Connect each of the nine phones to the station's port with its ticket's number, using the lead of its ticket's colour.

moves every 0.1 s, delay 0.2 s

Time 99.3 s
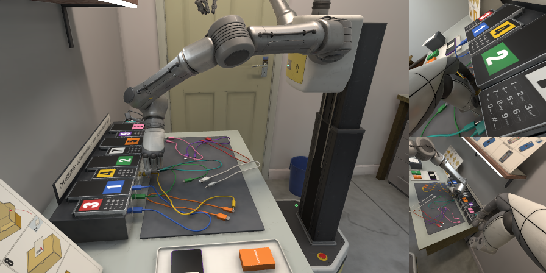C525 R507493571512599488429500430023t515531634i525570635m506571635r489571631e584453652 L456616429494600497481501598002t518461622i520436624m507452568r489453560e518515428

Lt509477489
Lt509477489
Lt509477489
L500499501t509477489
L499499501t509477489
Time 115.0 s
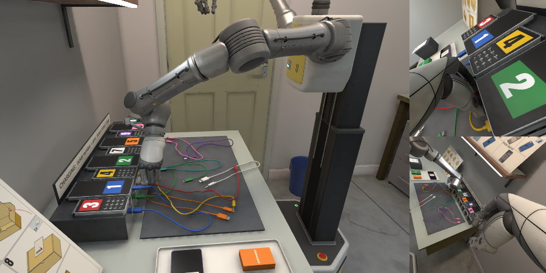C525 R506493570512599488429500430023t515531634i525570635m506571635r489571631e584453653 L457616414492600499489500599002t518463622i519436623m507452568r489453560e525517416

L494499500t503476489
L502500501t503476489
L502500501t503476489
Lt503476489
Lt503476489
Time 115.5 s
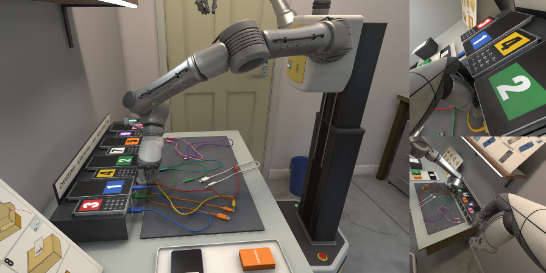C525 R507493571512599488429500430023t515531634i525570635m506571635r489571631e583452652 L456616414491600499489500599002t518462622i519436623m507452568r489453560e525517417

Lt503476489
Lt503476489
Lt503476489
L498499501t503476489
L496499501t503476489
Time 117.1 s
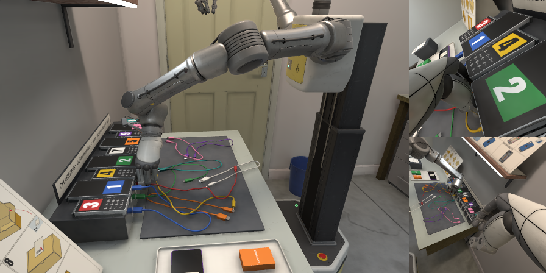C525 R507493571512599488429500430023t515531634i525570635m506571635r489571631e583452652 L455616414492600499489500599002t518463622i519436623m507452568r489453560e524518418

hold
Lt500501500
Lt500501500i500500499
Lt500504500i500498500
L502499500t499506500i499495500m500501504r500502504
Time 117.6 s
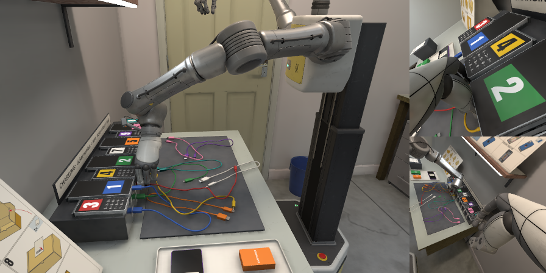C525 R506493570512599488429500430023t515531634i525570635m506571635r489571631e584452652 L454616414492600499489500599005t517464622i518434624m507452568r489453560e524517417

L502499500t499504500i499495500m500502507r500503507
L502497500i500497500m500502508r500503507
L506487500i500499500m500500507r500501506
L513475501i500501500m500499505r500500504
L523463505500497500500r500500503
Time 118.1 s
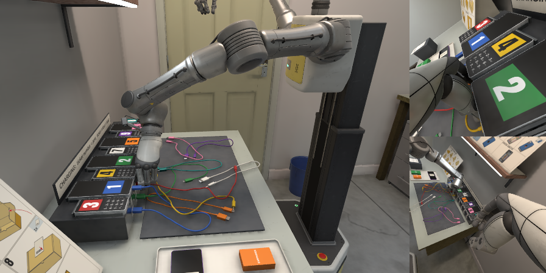C525 R506493570512599488429500430023t515531634i525570635m506571635r489571631e584453653 L455616414492600499490500599012t516469622i518428624m507454576r489456567e525517417

L530458512500491499500
L528458525501481498500m500500501
L522463539501472497500
L518476551501467497500
L519489558501467497500
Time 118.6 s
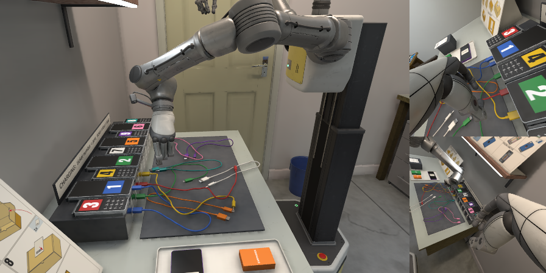C525 R507493570512599488429500430023t515531634i525570635m506571635r489571631e584453653 L467596421492600499470499596012t516469622i518429624m507453580r489456571e530504412

L521497561501467497500
L522500560502468497500
L523505559502467498500e485519524
L522512556503466498500e488523520
L518524548503468498500
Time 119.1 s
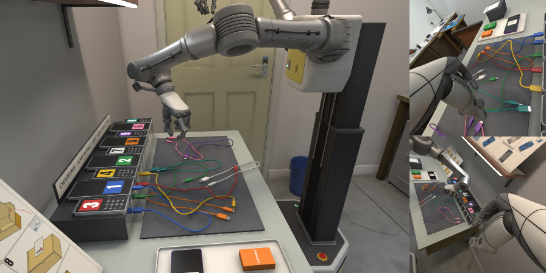C525 R506493571512599488429500430023t515531634i525570635m506571635r489571631e584452653 L477592451497600497422500562012t516469622i518429624m507453580r489456571e521508423

L513534536503471498500
L510533524502477499500
L507525515502484500500
L505513508502492500500
hold
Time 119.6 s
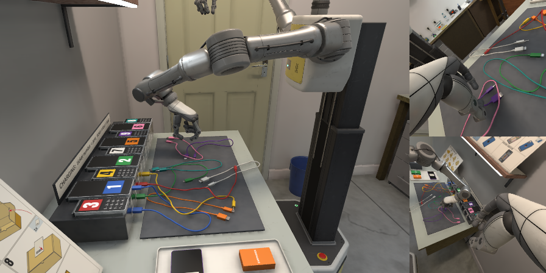C525 R506493571512599488429500430023t515531634i525570635m506571635r489571631e584452653 L484606472500600498401500517012t516469622i518429624m507453580r489456571e517522430

hold
L501500500
L500501499t500498500i500502500
L499507495498500498500t500498499
L499515490495500497500t501493498i501506498m500500498r500500498
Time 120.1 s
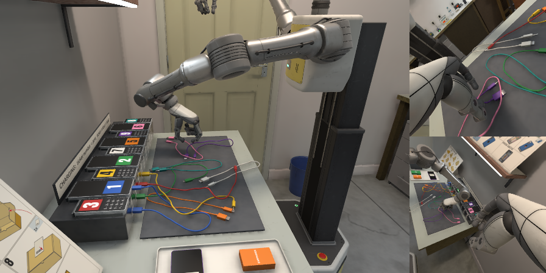C525 R506493571512599488429500430023t515531634i525570635m506571635r489571631e584452653 L484608473500600500401500512012t516469622i518429624m507453580r489456571e517525430

L499522489495500497500t500499500i500501500m500500501r500500501
L499523490496500498500m500500501r500500501
L500520494497500499500r500500501
L502514497
L502506499
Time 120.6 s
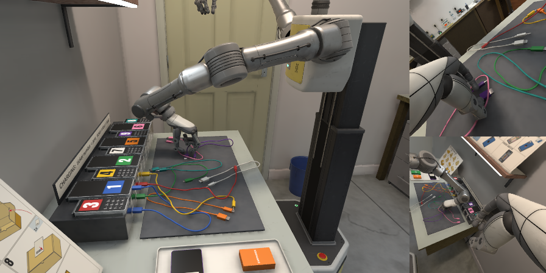C525 R506493571512599488429500430023t515531634i525570635m506571635r489571631e584452653 L483618468505600493401506512008t517466622i518431624m507453580r489456572e516531435

hold
hold
hold
L500502499
Lt500497499i500502499m500500499r500500499
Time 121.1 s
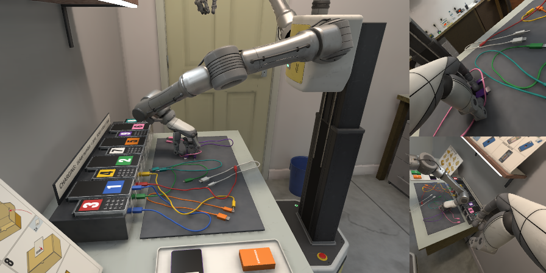C525 R506493571512599488429500430023t515531634i525570635m506571635r489571631e584452653 L484620468505600492401506512008t517467622i518432623m507453580r489456571e516533436

L500502499t500495499i501505498m500500497r500500497
Lt500494499i501506498m500500496r500500497
Lt500495499m500500496r500500497
Lt499503502i499497502m500500502r500500503
Li499496502m500500502r500500503
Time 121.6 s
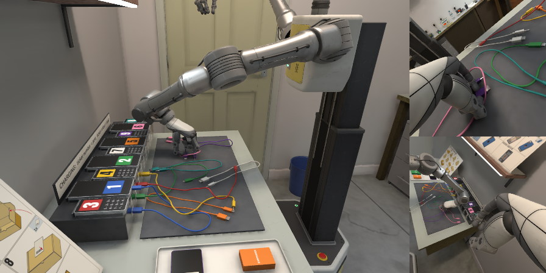C525 R506493571512599488429500430023t515531634i525570635m506571635r489571631e584452653 L483620468505600492401506512004t517464621i519435622m507453577r489456569e516533437

Li499496502
Li500502501m500499502
Lt500502501i501505500
Li501506500
hold
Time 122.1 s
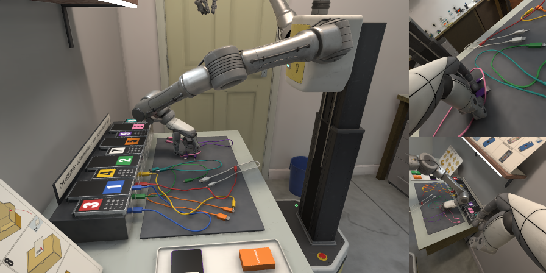C525 R506493571512599488429500430023t515531634i525570635m506571635r489571631e584452653 L483620468505600492401505512006t517465622i518433624m507453579r489456571e516533436

Lt500493498i501508496r500500499
Lt501484495i503517491m500500497r500500497
Lt503476490i505523485
Lt503476491m500500496r500500497
Lt502476491i504521487m500500497r500500497
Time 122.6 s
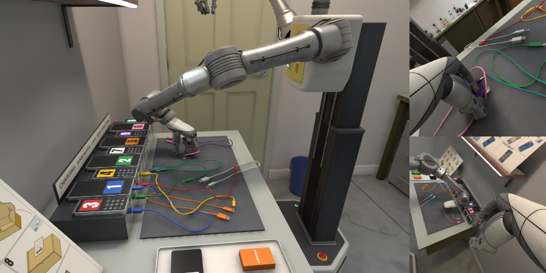C525 R506493571512599488429500430023t515531634i525570635m506571635r489571631e584452653 L483620468505600492401505512003t517465621i519438623m507453578r489456569e516533436

Lt502476491m500500497r500500497
L502502499t502476491i504521487m500500497r500500497
Lt502477491m500500497r500499497
L502500499t502476491m500500497r500499497
L502497499t503476491m500500497r500499497
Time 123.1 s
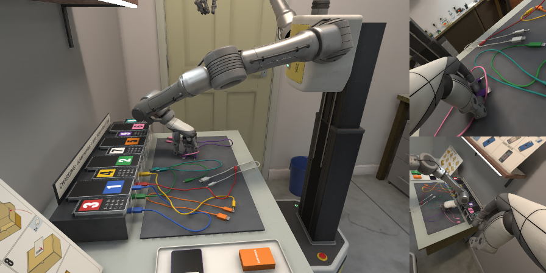C525 R506493571512599488429500430023t515531634i525570635m506571635r489571631e584452653 L483620468504600492401505512003t517464622i520438623m507453573r489456564e516533437

L502492499t503476490m500500497r500499498
L502486499t503476490i504522487m500499497
L501484499t503476489r500498499
L501490500t502476489
Lt503476489
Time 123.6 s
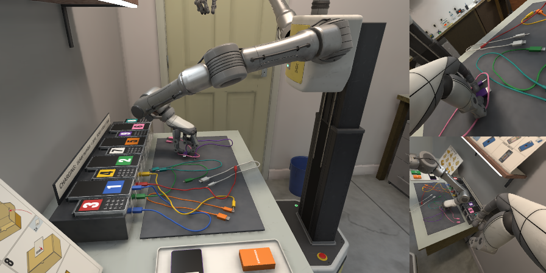C525 R506493571512599488429500430023t515531634i525570635m506571635r489571631e584452653 L483616468505600492401506512003t517464622i519438623m507452568r489454561e516531435

Lt503476489i505522486
Lt503476489
Lt503476489
Lt503476489
L502500499t503476489
Lt503476489
Lt503476489
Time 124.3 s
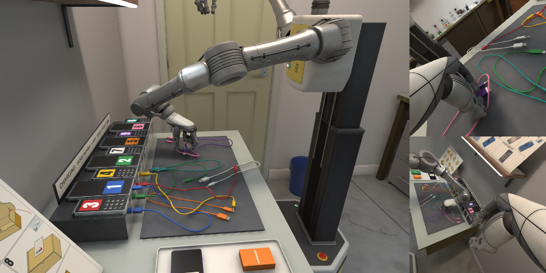C525 R506493571512599488429500430023t515531634i525570635m506571635r489571631e584452653 L483615468505600492401506512003t517464622i519438623m507452568r489453560e516530435

Lt503476489
Lt503476489
L501498500t503476489
L503488502500501500500t503476489
L505476505500504500500t503476489
L508463512499510501500t503476489
L513453520498516502500t503476489
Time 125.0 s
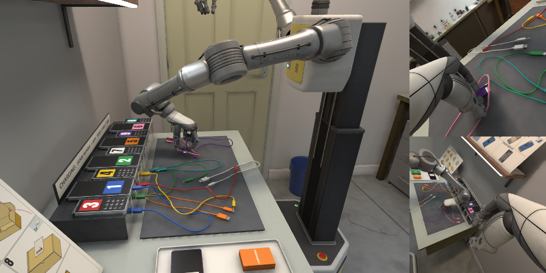C525 R506493571512599488429500430023t515531634i525570635m506571635r489571631e584452653 L484612468505600492401506513003t517464622i519438623m507452568r489453560e516529434

Re497500498 L517447527498520503500t503476489e495459510
L518444529498522503500t503476489e495448517
L518443528498523502500t503476489e496443524
L518442526498523502500t503476489e500442525
L516440520497522503500t502476489e506438524
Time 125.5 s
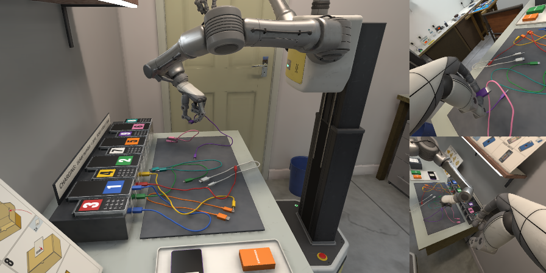C525 R506493571512599488429500430023t515531634i525570635m506571635r489571631e584453653 L490587480496599489411501545003t517464622i519438623m507452568r489453560e515509436

L513437512496521504500t502476489e514432523
L509435504495520505500t502476489e522430520
L507434497495518505500t502476489e527436513
L506435493495517505500t502476489e532441508
L506435492495516506500t502476489e536446504
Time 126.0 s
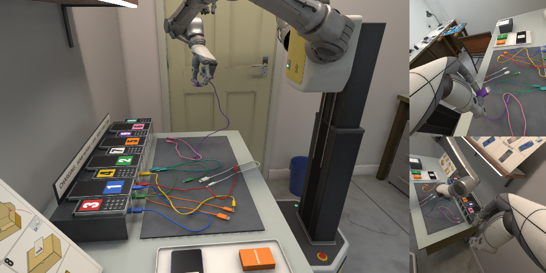C525 R506493571512599488429500430023t515531634i525570635m506571635r489571631e584453653 L496554488483598486435499576003t517464622i519438623m507452568r489453560e520474447

L505436492495516507500t502476489e540450502
L506436492496516507500t502476489e543454498
L510437488496516507500t502476489e543463488
L515439483497517507500t502476489e550466482
L524450474498515505500t502476489e554474471
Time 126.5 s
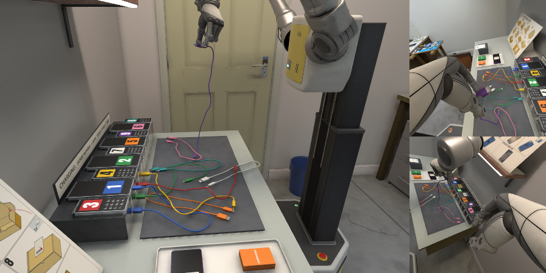C525 R506493571512599488429500430023t515531634i525570635m506571635r489571631e583453652 L498520484468594487461499592003t517464622i519438623m507452568r489453560e541445448

L534461465499513503500t502476489e552487457
L540476458499512501500t502476489e548501446
L541491456499511500500t502476489e542512444
L522517472500508497500t502476489e516515466
L495541496501504495500t502476489e482511497
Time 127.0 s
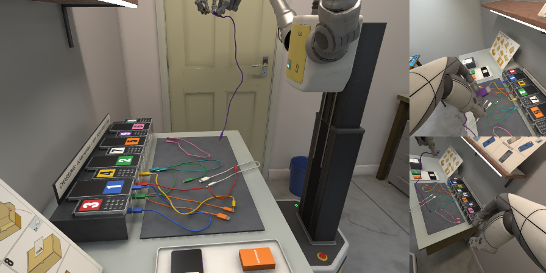C525 R506493571512599488429500430023t515531634i525570635m506571635r489571631e583452652 L514499468459591495487499599003t517464622i519438623m507452568r489453560e570434428

L476554514501501494500t502476489e459507520
L470555522501501494500t502476489e450511526
L471553523501501495500t502476489e447517526
L474553521502501495500t502476489e448521528
L474553520502500496500t502476489e451523529
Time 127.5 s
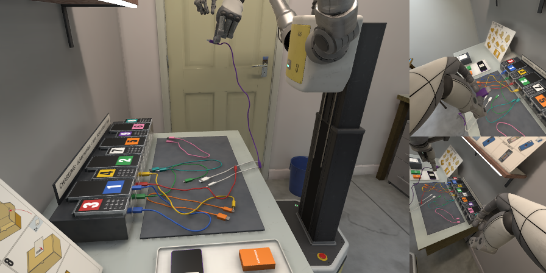C525 R505493571512599488429500430023t515531634i525570635m506571635r489571631e583452652 L507522469466594499493499600003t517464622i519438623m507452568r489453560e562440426

L473553519502500496500t502476489e454527530
L472553520502501496500t502476489e456531529
L471553521502501496500t502476489e459534528
L470553521502501496500t502476489e461538528
L471554521502501496500t502476489e464541527
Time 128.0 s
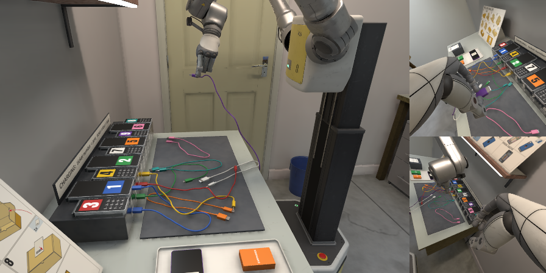C525 R506493571512599488429500430023t515531634i525570635m506571635r489571631e584452652 L493550480475597501494498600003t517464622i519438623m507452568r489453560e536453441

L472554521502500496500t502476489e467544527
L472553520502500496500t502476489e471546526
L471553520502501496500t502476489e474549526
L471554521502501496500t502476489e477552527
L471555521502500496500t502476489e481554528
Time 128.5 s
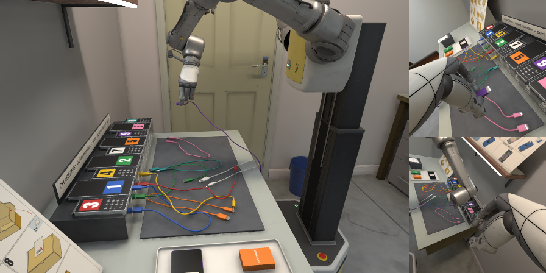C525 R506493571512599488429500430023t515531634i525570635m506571635r489571631e584453653 L477579491484599503494496600003t517464622i519438623m507452568r489453560e518474456

L472554520502500497500t502476489
L475551515502500498500t502476489
L480548509502500499500t502476489
L484536503t502476489
L485522500t502476489
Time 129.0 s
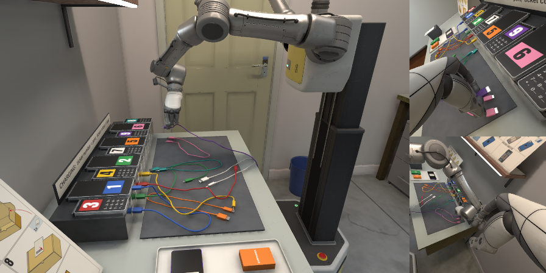C525 R506493571512599488429500430023t515531634i525570635m506571635r489571631e584453653 L462607501492600505495494600003t517464622i519438623m507452568r489453560e509502470

L490510499t502476489
Lt502476489
Lt502476489
Lt502476489
Lt502476489
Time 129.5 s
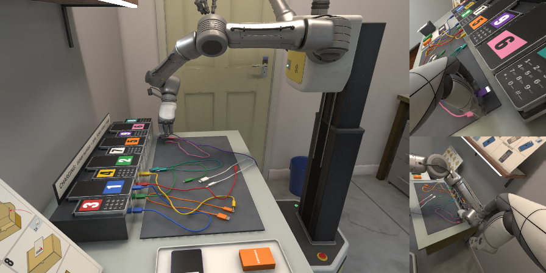C525 R506493571512599488429500430023t515531634i525570635m506571635r489571631e584453653 L457616502492599506495493600003t517464622i519438623m507452568r489453560e508514475

Lt502476489
Lt502476489
L500499498t502476489
Lt502476489
Lt502476489
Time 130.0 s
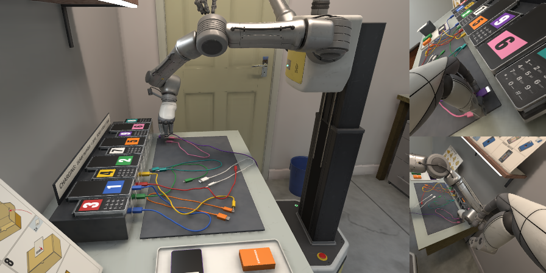C525 R506493571512599488429500430023t515531634i525570635m506571635r489571631e584453653 L457616502492599506495493600003t517464622i519438623m507452568r489453560e508513475

Lt502476489
Lt502476489
L500499499t502476489
L498499499501501499500t502476489
L496499498t502476489
L496498498t502476489
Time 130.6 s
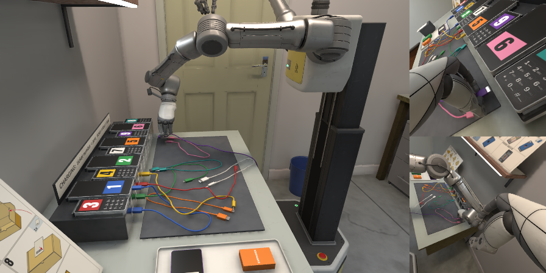C525 R506493571512599488429500430023t515531634i525570635m506571635r489571631e584453653 L456616501492599506495493600003t517464622i519438623m507452568r489453560e508514474

L496498499501500499500t502476489
L495498499t502476489
L495499498501501499500t502476489
L496499498t502476489
L498499498t502476489
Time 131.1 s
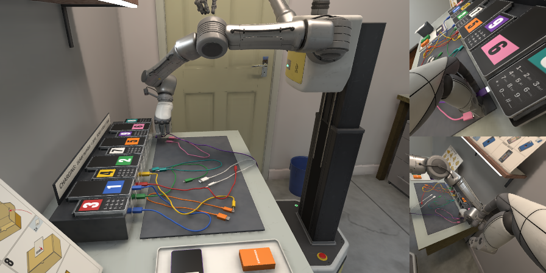C525 R506493571512599488429500430023t515531634i525570635m506571635r489571631e584453653 L453616501494600508495492600003t517464622i519438623m507452568r489453560e508515474

L499499499t502476489
L498499499t502476489
L498499499t502476489
L498499499t502476489
L496499499t502476489
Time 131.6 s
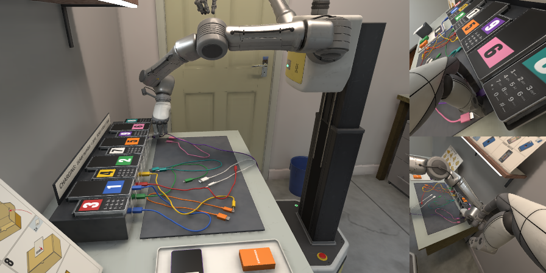C525 R506493571512599488429500430023t515531634i525570635m506571635r489571631e584453653 L452616501495600508496491600003t517464622i519438623m507452568r489453560e508516475

L494499498t502476489
L501500499t502476489
Lt502476490i505523486
Lt502476490
Lt502476490
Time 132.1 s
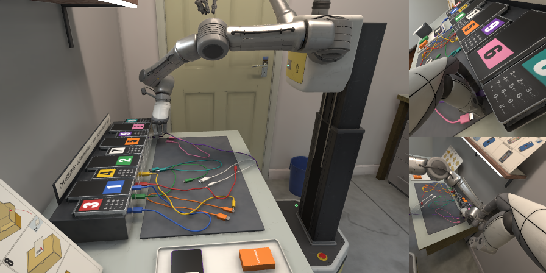C525 R506493571512599488429500430023t515531634i525570635m506571635r489571631e583453652 L451616501494599509496491600003t517464622i519438624m507452568r489453560e508517475

Lt502476490
Lt502476490
Lt502476489
L501499499t502476489
Lt502476489
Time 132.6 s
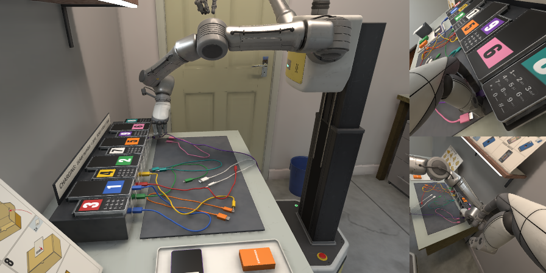C525 R506493571512599488429500430023t515531634i525570635m506571635r489571631e584453653 L451616501494599508496491600003t517463622i519438624m507452568r489453560e508517475

Lt501476489
Lt501477489
Lt501476489
Lt501476489
Lt501477489
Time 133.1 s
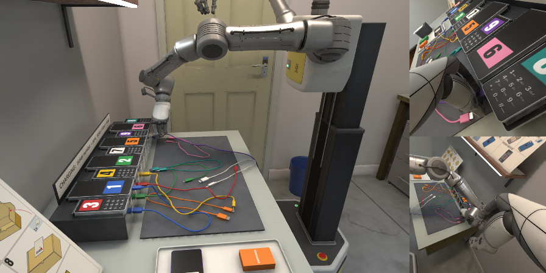C525 R506493571512599488429500430023t515531634i525570635m506571635r489571631e584453653 L451616501494599508496491600003t517463622i519437624m507452568r489453560e508516475

Lt501477489
L500499499t501477489
L498499499t501477490
L497499499t501477490
L495499498t501477490i505523485
L494499498t501477490
L495500499t501476489
L496500500t501476489
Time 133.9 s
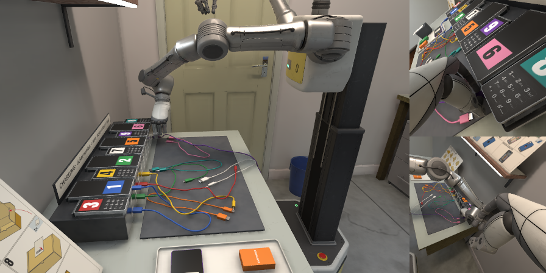C525 R507493571512599488429500430023t515531634i525570635m506571635r489571631e584453652 L450615501495600508496491600003t517463622i519438624m507452568r489453560e508517475

L495499499t501476489
L496498499t502475488i505521487
Lt502480491i503514493
Lt502481492i503515492
Lt501481492
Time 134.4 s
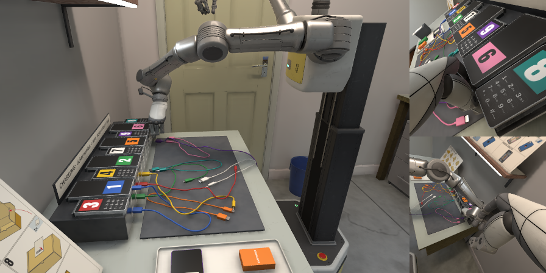C525 R506493571512599488429500430023t515531634i525570635m506571635r489571631e584453652 L448615500494599508496491600000t519457620i521446619m507452568r489453560e508519477

Lt502480491i504516490
Lt502480491i504517490
Lt502480490
hold
Lt503486493i503511493m500499498r500499498
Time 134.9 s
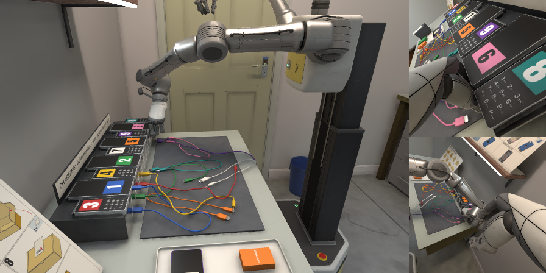C525 R506493571512599488429500430023t515531634i525570635m506571635r489571631e584453653 L448615501494599508496491600000t519456621i520446621m507452567r489453560e508518476

Lt502492496i502506497
Lt501495497i501503498m500500499r500500499
Lt500503499i500493501m500501505r500502505
Lt498512500i497484502m500503509r500504510
Lt498514501i498482503m499501512r500502507
